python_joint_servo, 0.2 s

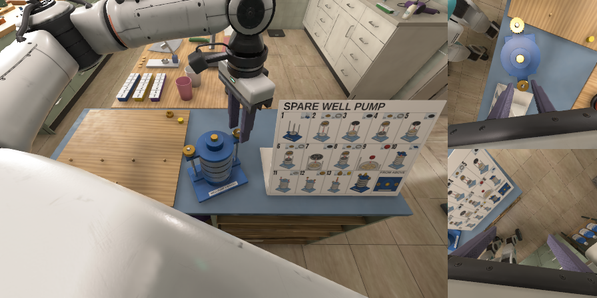R joints 147 71 -116 102 -66 114 -119, 361 -399 1201, 0 0 -100, -48 -88 0, 128. L joints 91 32 -81 105 93 -99 -146, 428 109 1033, 1 0 -100, 64 77 0, 44. Torso joints 409. Base. Head 23 54. Camera 137 28 1367, 54 23 -81, 39 -92 0
right.servo_j([2.564, 1.231, -2.018, 1.773, -1.153, 1.995, -2.084])
right.gripper.move(0.128)
left.servo_j([1.595, 0.556, -1.413, 1.835, 1.631, -1.725, -2.554])
left.gripper.move(0.044)
torso.move(0.409)
base.move(0.000, 0.000, 0.000)
head.move(0.398, 0.950)

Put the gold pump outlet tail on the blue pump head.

left.servo_j([1.630, 0.550, -1.382, 1.809, 1.673, -1.767, -2.564])
head.move(0.397, 0.948)
